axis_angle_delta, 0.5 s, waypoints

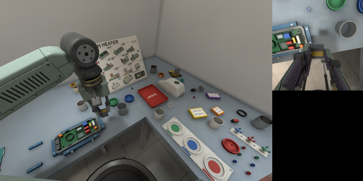R 517 20 123, 0 -1 -100, 6 -100 1, 28. Base. Camera 234 -27 466, 69 -24 -68, -32 -95 0

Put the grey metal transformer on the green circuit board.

position: -2.4 11.4 -3.0; rotation: 0.03 0.02 1.00 11.3; gripper: 2.4
base: 0.0 0.0 0.0
